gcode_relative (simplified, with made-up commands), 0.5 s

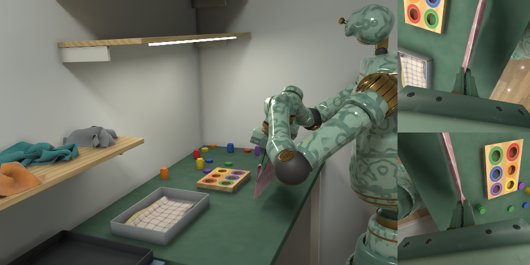R 416 24 144, 27 -1 -96, 96 0 27, 2. L 415 191 144, 27 0 -96, -96 0 -27, 2. Base. Camera 38 1407 579, 43 -87 -24, -90 -43 -5

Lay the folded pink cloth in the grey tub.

T1 G91 G1 X-5.5 Y12.7 Z16.2 A0.0 B-0.9 C0.0 S0.0
T2 G91 G1 X-5.1 Y12.7 Z17.0 A-0.2 B-0.9 C0.0 S0.0
